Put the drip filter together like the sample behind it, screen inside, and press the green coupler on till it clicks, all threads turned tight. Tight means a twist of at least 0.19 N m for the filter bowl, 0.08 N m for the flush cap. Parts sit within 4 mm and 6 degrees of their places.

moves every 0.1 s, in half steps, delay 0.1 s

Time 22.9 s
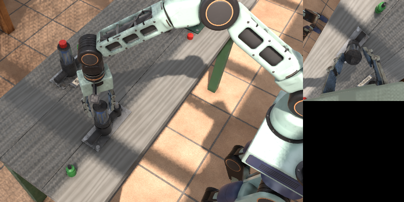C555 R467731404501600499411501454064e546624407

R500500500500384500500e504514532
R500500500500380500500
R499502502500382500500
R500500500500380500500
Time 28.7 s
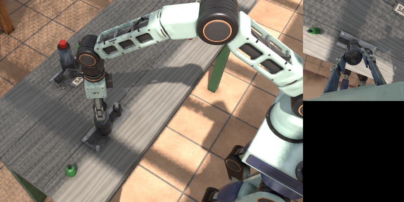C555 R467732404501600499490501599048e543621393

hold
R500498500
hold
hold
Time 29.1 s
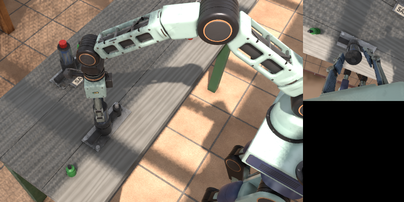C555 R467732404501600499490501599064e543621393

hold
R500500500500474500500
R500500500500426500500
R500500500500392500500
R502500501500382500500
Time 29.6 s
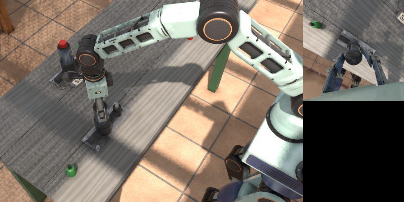C555 R467732404501600499465501594064e544621395

R500500500500380500500
R500502500500382500500
R500502500498382499500
R500500500498382499500
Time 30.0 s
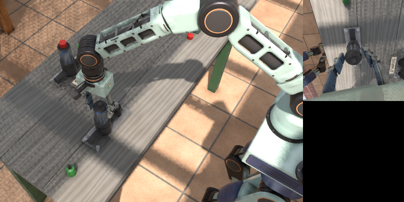C555 R467732404501600500405501531064e544622401

R499500502500382500500
R500500500500382500500e505512535
R500500500500382500500
R499500502500384500500
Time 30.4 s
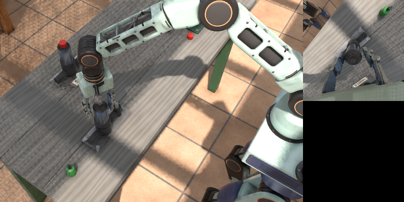C555 R467732404501600500417501444064e545624408

R501500498498384499500
R500502500498382499500
R499500502500382500500e504518532
R500500500500382500500
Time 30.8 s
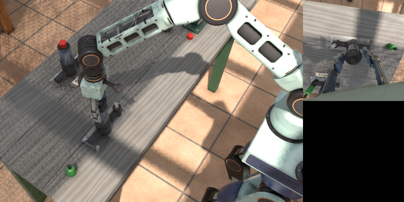C555 R467732404501600500491500400064e546627414

R500500500500382500500
R501502498500382500500
R503502499500382500500
R500500500498382499500e503526529
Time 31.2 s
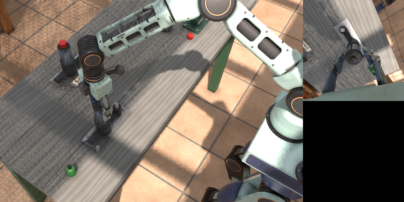C555 R467732404500600500572500431064e547631420

R500500500498382499500
R500502500500380500500
R500500500500382500500
R500500500500384500500e502524520
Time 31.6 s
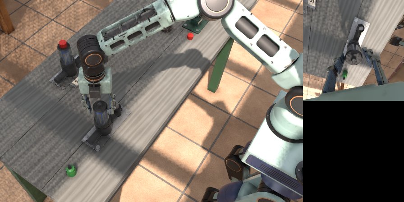C555 R467732404501600499599500514064e547636425

R499502502500382500500
R500502500500382500500
R501500498500382500500e501522518
R500500500498384499500
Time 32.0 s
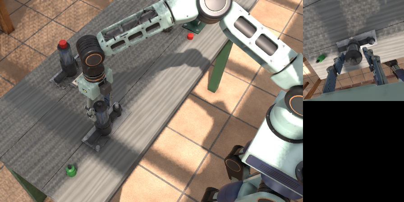C555 R467732404501600500551500586064e548641429

R500500500498408499480
R500500500500456500500
hold
hold
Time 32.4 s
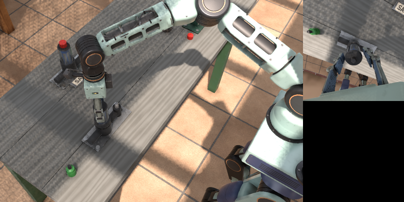C555 R467732404501600499489501599064e547644431

hold
hold
hold
hold
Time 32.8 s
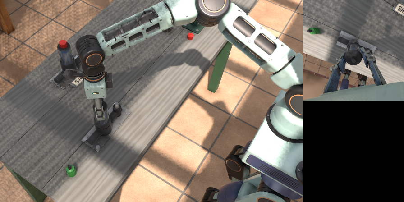C555 R467732404501600499489501599048e548644431

R500500500500526500495
R500500500500572500500e501490494
R500500500500604500500
R500500500500610500500
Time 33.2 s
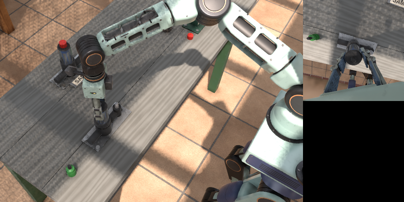C555 R467732404501600499515501599048e548643431

R500500500502612501500e499480487
R500500500502614501500
R500500500500614500500
R500500500500614500500
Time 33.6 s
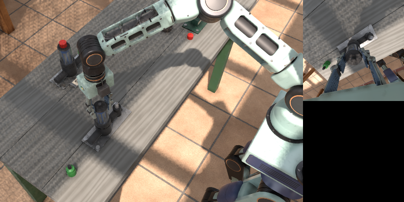C555 R467732404500600499584500554048e548638428

R500500500500612500500e497482481
R498500499503616499500
R498500499503616499500
R498500499500612500500
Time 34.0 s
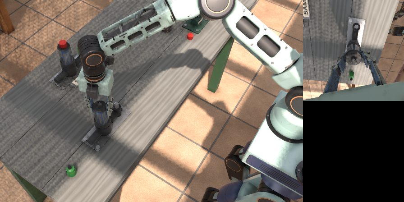C555 R467732404500600499595499470048e547634423

R500500500500614500500e498484480
R498500499500614500500
R498500499500612500500
R498500499500614500500
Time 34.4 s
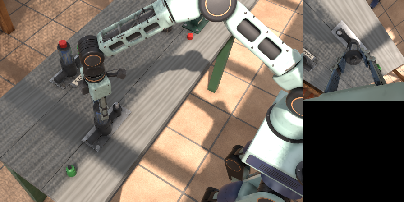C555 R467733404501600499540499408048e547630418

R498500499500614500500
R498500499500612500500e495490476
R498498499501612498500
R498498499501614498500
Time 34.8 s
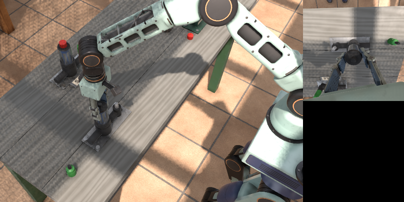C555 R467733404501600499456500410048e546626412

R498498499502614501500
R498498499503614499500
R498498499503612499500e496492474
R498498499503612499500
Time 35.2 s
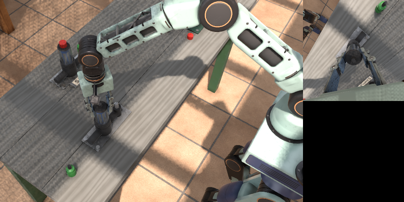C555 R467733404501600499403500476048e545624405

R498498499501614498500
R498498499500614500500
R498498499500616500500
R498498499500612500500
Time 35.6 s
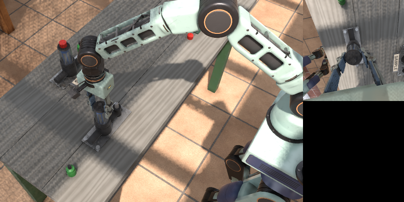C555 R467733404501600499419501558048e544622399

R498498499500614500500
R500498500501614498500e492502453
R498498499500588500500e492504448
R498498499500544500500
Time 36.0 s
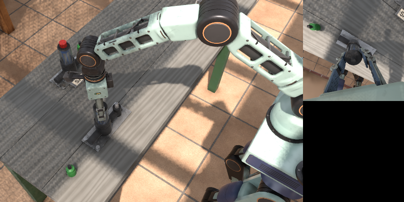C555 R467733404501600499490501600049e543622391

hold
R503498499
hold
R503498499500502500515
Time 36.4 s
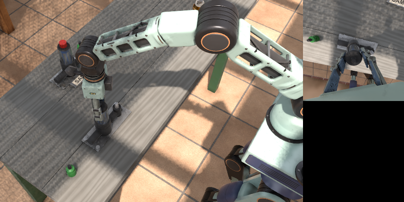C555 R467733404501600499508501600049e542622387

hold
hold
hold
R500492500
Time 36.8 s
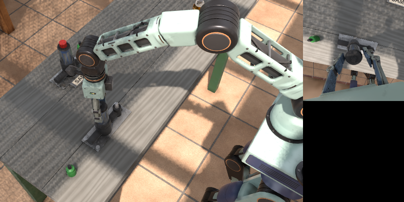C555 R467733404500600499509501600064e542622387

R500474500500496500500e504492486
R501450503500490500500e512482483
R506424502500484500500
R521412516500480500500
